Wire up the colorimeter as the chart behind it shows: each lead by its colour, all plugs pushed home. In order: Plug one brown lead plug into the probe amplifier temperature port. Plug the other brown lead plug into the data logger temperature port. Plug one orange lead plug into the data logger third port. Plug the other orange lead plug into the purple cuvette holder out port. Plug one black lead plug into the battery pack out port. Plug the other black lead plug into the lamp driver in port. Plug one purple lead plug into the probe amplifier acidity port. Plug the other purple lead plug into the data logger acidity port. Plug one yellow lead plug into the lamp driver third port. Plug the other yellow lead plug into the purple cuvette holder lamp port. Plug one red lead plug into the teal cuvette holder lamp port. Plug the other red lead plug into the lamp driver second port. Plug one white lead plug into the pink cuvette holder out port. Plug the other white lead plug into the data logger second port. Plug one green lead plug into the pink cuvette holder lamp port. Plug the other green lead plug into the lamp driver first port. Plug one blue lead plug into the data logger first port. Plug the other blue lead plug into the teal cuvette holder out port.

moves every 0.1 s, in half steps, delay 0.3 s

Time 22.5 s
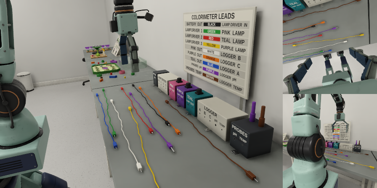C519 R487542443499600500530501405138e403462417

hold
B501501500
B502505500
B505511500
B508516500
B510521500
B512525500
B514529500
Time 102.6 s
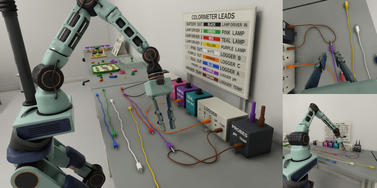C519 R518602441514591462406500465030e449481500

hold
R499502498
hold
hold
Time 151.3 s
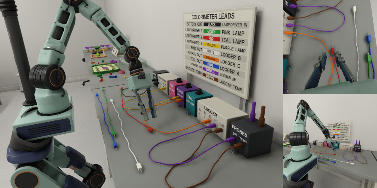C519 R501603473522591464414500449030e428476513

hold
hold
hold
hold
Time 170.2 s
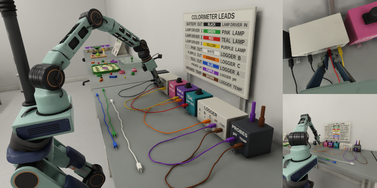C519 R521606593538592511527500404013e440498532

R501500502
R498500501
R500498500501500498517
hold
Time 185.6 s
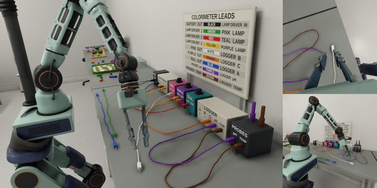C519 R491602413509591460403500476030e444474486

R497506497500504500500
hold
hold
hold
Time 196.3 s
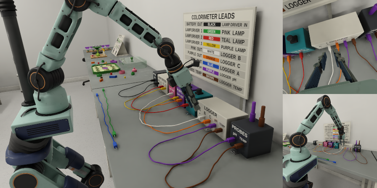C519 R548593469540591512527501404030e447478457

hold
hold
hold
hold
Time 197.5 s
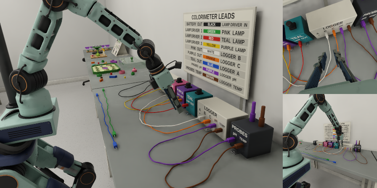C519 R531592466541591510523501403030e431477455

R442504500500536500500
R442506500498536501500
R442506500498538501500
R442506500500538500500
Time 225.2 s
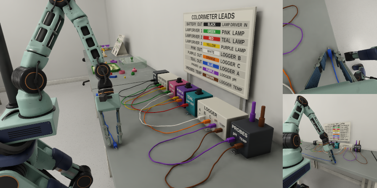C519 R464615443511591459404499472030e419476500

R500506500500500500490
R500506500500500500479
hold
hold
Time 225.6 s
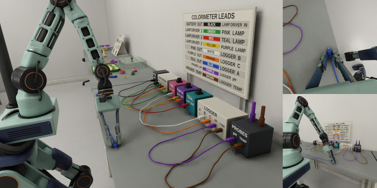C519 R464615443512591459404500472020e420476500

hold
hold
hold
hold
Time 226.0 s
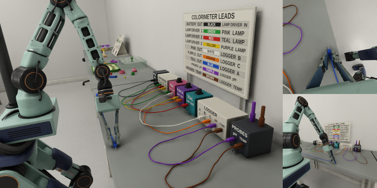C519 R464615443512591459404500472013e420477501

R500494500
R502482499
R504462501500498500500
R509450503500496500500e454466470
R522450510500488500500e457470469
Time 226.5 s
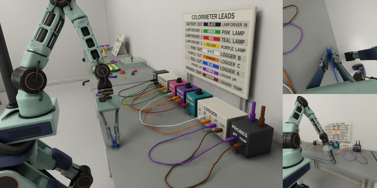C519 R464614443512591459404500472013e419476500

R538460516500480500500
R555474525500472500500
R567488530500466500500
R574494532499462498500
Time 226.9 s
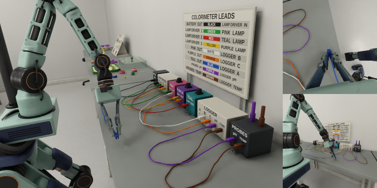C519 R467604445515591461406500465013e410470495

R574496532499462498500
R572494533500462500500
R572494533502462499500
R572496533501462498500
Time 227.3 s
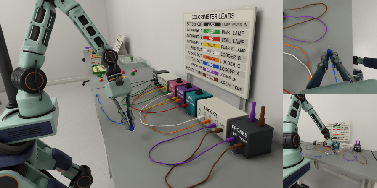C519 R482601452524591465418500442013e411470492

R572496531501462498500
R572494531500462500500
R572494531500462500500
R570494533501462498500
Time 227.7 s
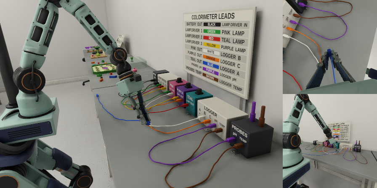C519 R498601459533591474438500422013e416471488

R570496532501462498500
R572496531502462499500
R572496533502462499500
R570494533499462498500
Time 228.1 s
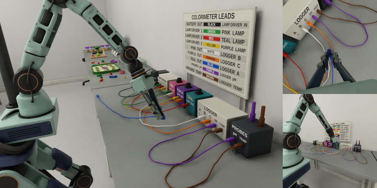C519 R513599466539591485463500407013e423473481

R570496532499462498500
R565500531500462500500
R560506528502464499500
R549514523502470499500
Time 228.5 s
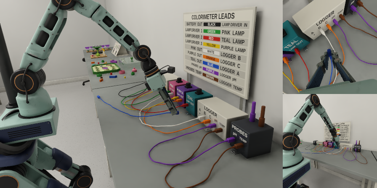C519 R529598474542591496491500400013e432477472

R539522518502474499500
R527528515499478498500
R518526511499484498500
R510520507500490500500
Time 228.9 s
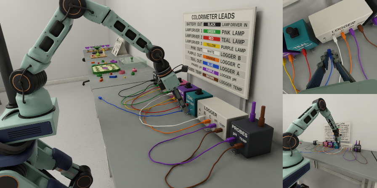C519 R541600480541591508516501401013e441484463

R507512504500494500500
R504506501
R500502500500498500500
hold
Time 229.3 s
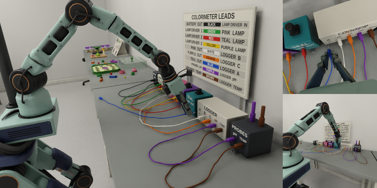C519 R545605482540591512526501403013e447490459

hold
hold
R504502499
R509502495
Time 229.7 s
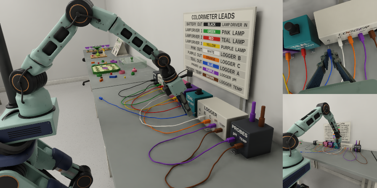C519 R545606482540591513528501404013e447491459

R515502494
R519502492
R518504497
R518502503
R517498508
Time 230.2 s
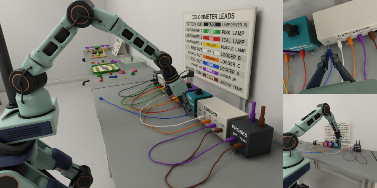C519 R547606481540591513528501404013e448492458

R521498506
R524500505
R527500507
R528500509
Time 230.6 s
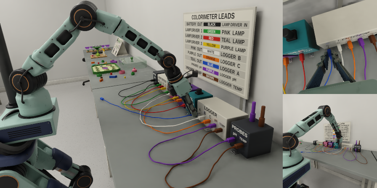C519 R551606481540591513528501404013e451495458

R525500507
hold
R525500507
hold
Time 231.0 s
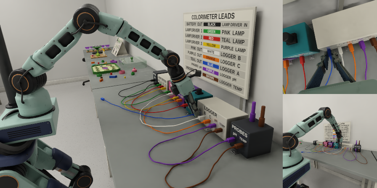C519 R554606482539591512528501404013e453497459

hold
R511500503
R500500500
R498500499
R498498501501500498517
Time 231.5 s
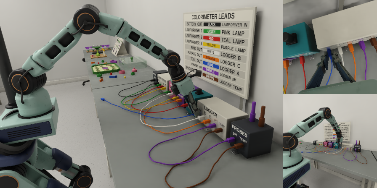C519 R554606482538592512528501404013e453498459

hold
hold
hold
hold
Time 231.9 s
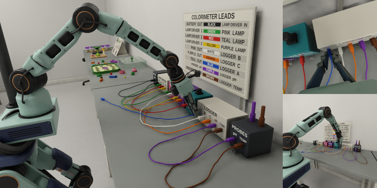C519 R553606482540591513528501404014e452496459

hold
R497492497
R491482497
R480466497
R471454500500498500500
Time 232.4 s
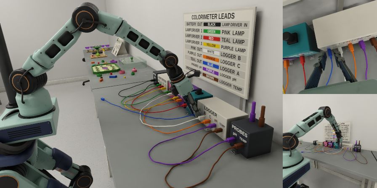C519 R553606482541590513528501404030e452496459

R459452510498490501500
R447462524499484502500
R435480542501476502500e461468480
R425492556500468500500
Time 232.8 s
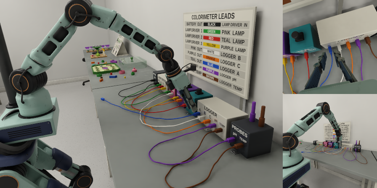C519 R548598481541590513529501404030e447490458

R422500562500464500500
R420504569501462502500
R421506565501464502500
R419504565501464502500
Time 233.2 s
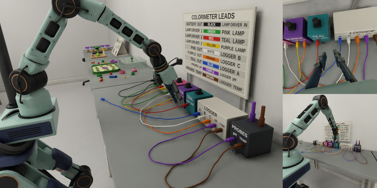C519 R533594491538590521548500412030e438482455

R418504568501462502500
R420504567501462502500
R420504567501464502500
R422504567501464502500
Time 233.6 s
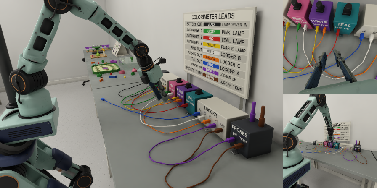C519 R515594506531590530570500429030e432478453

R419504565501464502500
R419504565501462502500
R420504567501462502500
R420504567502464501500
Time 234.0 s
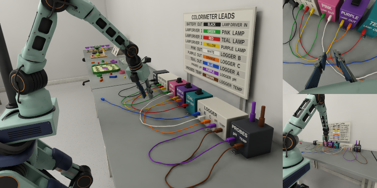C519 R497595520521591537587500451030e429476453

R418504568502464501500
R421504565500464500500
R420504567500462500500
R419504565501462502500
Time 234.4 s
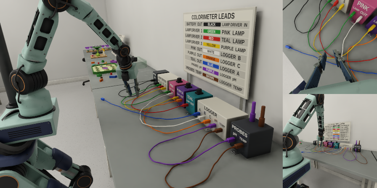C519 R481596533511590541596501474030e429476454

R421504563501464502500
R419502565500464500500
R420502567500464500500e526516532
R423504564501464502500e530520533
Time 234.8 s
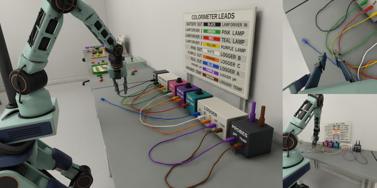C519 R461597549497590543600501505030e431477458

R426508559501464502500
R431512556500464500500
R445520546502466499500
R456528536502468501500
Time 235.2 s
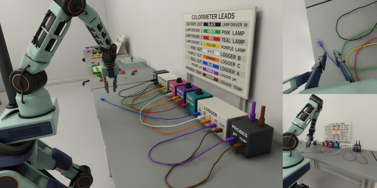C519 R444597563486591540595501532030e436480466

R468530524501472502500
R478528517500476500500
R486522510500484500500
R492514507500490500500
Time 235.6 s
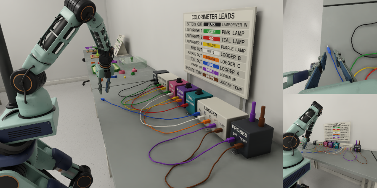C519 R432602572476590536583501555030e443486476

hold
hold
hold
R501510502
